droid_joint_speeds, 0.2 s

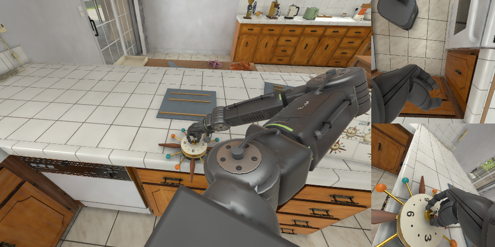R joints 72 121 -111 124 51 -21 35, 271 -493 70, 0 0 -100, 99 -15 0, 1, tips 0 30 104, 25 49 105, 6 37 59, -8 33 53, -18 34 48. L joints 11 97 -30 83 73 -62 -110, 382 714 170, 28 85 -44, 16 41 90, 21, tips 10 -18 104, 17 -47 105, 0 -56 107, -8 -34 51, -18 -31 46. Torso joints 849. Base. Head -62 43. Camera 90 -73 604, 35 -64 -68, -88 -47 0

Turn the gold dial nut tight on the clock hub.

[0.00, 0.00, 0.00, 0.00, 0.00, 0.00, 0.00, 1.00, 0.014, -0.011, 0.003, 0.000, 0.000, 0.000, 0.000, 0.000, 0.000, 0.000, 0.000, 0.000, 0.000, 0.000, 0.000, 0.00, 0.00, 0.00, 0.00, 0.00, 0.00, 0.00, 0.74, 0.000, 0.000, 0.000, 0.000, 0.000, 0.000, 0.000, 0.000, 0.000, 0.000, 0.000, 0.000, 0.000, 0.000, 0.000, 0.000, 0.000, 0.000, 0.00, 0.00, 0.00]
